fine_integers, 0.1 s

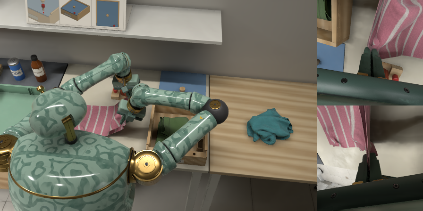R 415 -94 109, 1 42 -91, 6 -90 -42, 2. L 543 -109 130, -1 -18 -98, 0 98 -18, 2. Base. Camera -398 -320 1213, 64 6 -77, 11 -99 2
41528,-9401,10873,-27032,-776,-299,232,54280,-10920,13038,-45,-31194,2907,204,0,0,0

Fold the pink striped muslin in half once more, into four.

41348,-11645,10138,-27088,-331,-141,0,54485,-13580,11948,15,-31278,3338,30,15,-6,-2
